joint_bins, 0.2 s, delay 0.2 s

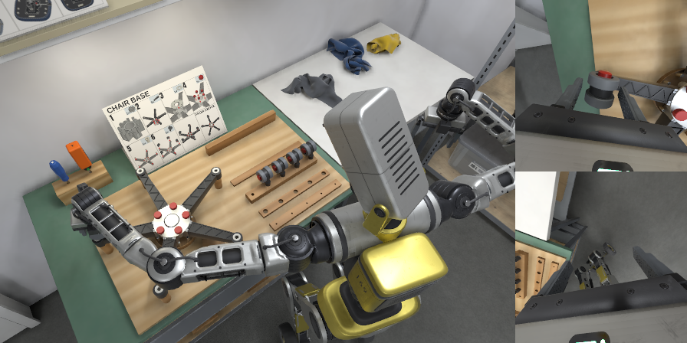R joints 134 89 -109 122 -76 110 -110, 300 -380 258, 0 0 -100, -57 -82 0, 110. L joints 88 85 -83 53 80 -79 -33, 365 733 169, 16 24 -96, -1 -97 -24, 65. Torso joints 378. Base. Camera -230 401 1124, 55 -18 -81, -31 -95 -1

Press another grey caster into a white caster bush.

128 128 128 128 128 128 128 255 131 128 130 127 125 123 127 151 128 128 128 128
